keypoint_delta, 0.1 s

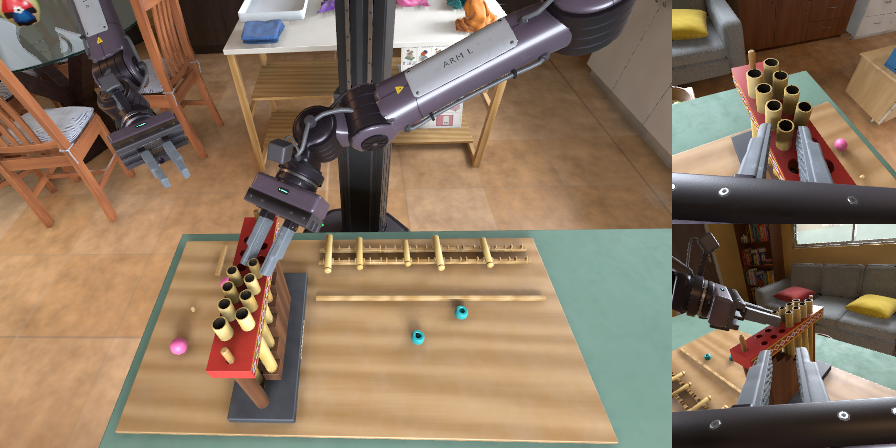R -284 373 439, 61 17 -77, -79 1 -62, 23. L -133 419 292, -45 50 -74, -86 -1 51, 24. Base. Camera 662, -4 76 65, 100 5 0

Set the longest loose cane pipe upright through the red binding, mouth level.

R507502502502501501494506497 L501494502495501502503501497 B500500500
